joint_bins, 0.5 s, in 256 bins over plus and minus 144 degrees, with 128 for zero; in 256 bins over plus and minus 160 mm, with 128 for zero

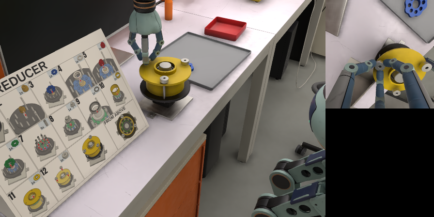R joints -18 36 85 -4 50 -161, 522 177 142, 1 0 -100, -100 -3 -1, 20, tips 0 -18 147, 16 9 147, -15 9 146. Torso joints 253. Base. Camera -3 918 657, 42 -67 -61, -85 -53 0

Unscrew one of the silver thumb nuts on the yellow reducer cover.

128 128 128 128 128 174 48 128 124 129 132 130 129 124 130 129 128 128 128 128
